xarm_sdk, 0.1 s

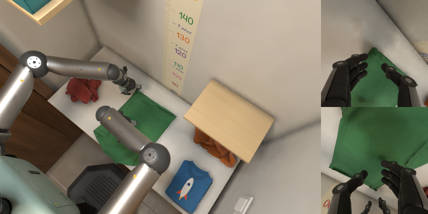R 507 31 109, 27 -1 -96, -62 76 -18, 32, tips 0 -26 145, 23 24 147, 0 24 146, -23 24 147. L 680 153 96, 25 -2 -97, 62 -77 18, 31, tips 0 25 145, 23 -24 147, 0 -24 147, -23 -24 147. Base. Camera 371 -287 1176, 28 21 -94, 62 -78 1
right.set_servo_cartesian([507.1, 31.1, 108.6, -169.4, 11.7, -138.6])
right.set_gripper_position(214)
right.move_thumb(0.0, -25.6, 145.1)
right.move_index(23.0, 23.7, 146.9)
right.move_middle(0.0, 23.9, 146.5)
right.move_ring(-23.0, 23.6, 146.8)
left.set_servo_cartesian([680.3, 153.1, 96.5, 169.7, -10.0, 40.6])
left.set_gripper_position(211)
left.move_thumb(0.0, 25.3, 145.2)
left.move_index(23.0, -23.8, 146.7)
left.move_middle(0.0, -23.7, 146.6)
left.move_ring(-23.0, -24.1, 146.6)
base.move(0.0, 0.0, 0.0)

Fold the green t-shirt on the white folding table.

right.set_servo_cartesian([477.3, 58.9, 104.6, -173.5, 10.5, -146.9])
right.set_gripper_position(213)
right.move_thumb(0.0, -25.3, 145.0)
right.move_index(23.0, 23.8, 146.9)
right.move_middle(0.0, 24.0, 146.4)
right.move_ring(-23.0, 22.8, 146.8)
left.set_servo_cartesian([673.2, 154.1, 93.2, 173.7, -8.8, 32.0])
left.move_thumb(0.0, 26.1, 145.1)
left.move_index(23.0, -23.2, 146.6)
left.move_middle(0.0, -24.4, 146.5)
left.move_ring(-23.0, -24.2, 146.5)
base.move(-0.1, 0.0, 0.0)
